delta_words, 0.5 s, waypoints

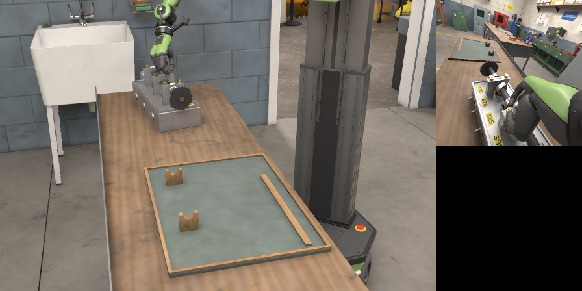R -181 559 1784, 25 96 -12, -42 0 -91, 3, tips 15 34 106, 19 59 109, 7 45 63, -10 43 56. Base. Camera 1562, -1 43 90, 100 1 0

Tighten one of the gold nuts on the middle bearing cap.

R left 2 down 2 away 2 cw 1 open 8t500494500i499508499m500499503r500499502 B500500500
